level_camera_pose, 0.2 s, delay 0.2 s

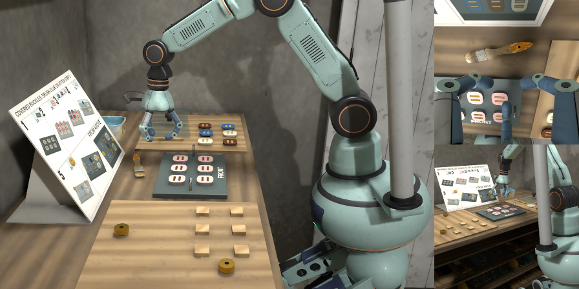R -165 459 1238, -4 100 -6, 48 7 88, 49, tips 0 -32 133, 28 16 133, -28 17 133. Base. Camera 539, 1 36 93, 100 -3 0
R459615560496600494548507588049t500500500i500500500m500500500 B500500500

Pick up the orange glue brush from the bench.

R449616562492600496587509549049i500500501
